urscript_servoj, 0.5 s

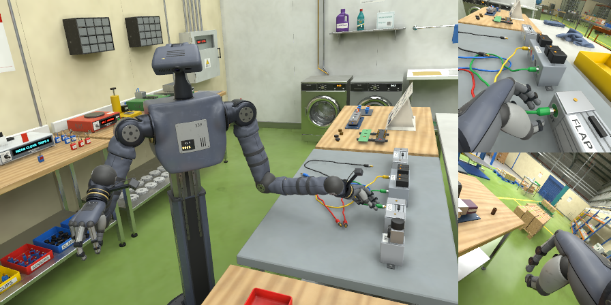R joints 8 29 13 132 7 -91 30, 493 -408 244, 32 -14 -94, 81 -47 35, 19, tips 11 23 124, 20 37 119, 4 78 126, -10 41 60, -22 40 54. L joints 3 12 30 94 -42 -77 124, 398 641 53, 49 54 -69, 73 -68 -1, 24, tips 14 -28 124, 23 -67 125, 6 -66 125, -10 -41 62, -22 -40 56. Torso joints 791. Base. Camera 1407 -351 778, -88 34 -33, 38 92 -8
servoj([0.1474, 0.5141, 0.2249, 2.3017, 0.1170, -1.5885, 0.5165]) # right
rq_move(204) # right
set_thumb([0.011, 0.023, 0.124]) # right
set_index([0.020, 0.037, 0.119]) # right
set_middle([0.004, 0.078, 0.126]) # right
set_ring([-0.010, 0.041, 0.060]) # right
set_little([-0.022, 0.040, 0.054]) # right
servoj([0.0581, 0.2165, 0.5263, 1.6457, -0.7312, -1.3382, 2.1680]) # left
rq_move(192) # left
set_thumb([0.014, -0.028, 0.124]) # left
set_index([0.023, -0.067, 0.125]) # left
set_middle([0.006, -0.066, 0.125]) # left
set_ring([-0.010, -0.041, 0.062]) # left
set_little([-0.022, -0.040, 0.056]) # left
set_torso([0.791])
set_base([0.000, 0.000, 0.0000])

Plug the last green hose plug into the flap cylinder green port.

servoj([0.1461, 0.5152, 0.2280, 2.3068, 0.1193, -1.5925, 0.5159]) # right
rq_move(205) # right
set_index([0.020, 0.038, 0.119]) # right
set_little([-0.021, 0.040, 0.054]) # right
servoj([-0.1024, 0.1856, 0.4131, 1.5804, -1.0884, -1.1048, 2.8316]) # left
rq_move(195) # left
set_index([0.023, -0.065, 0.125]) # left
set_middle([0.007, -0.065, 0.125]) # left
set_ring([-0.010, -0.040, 0.067]) # left
set_little([-0.021, -0.040, 0.059]) # left
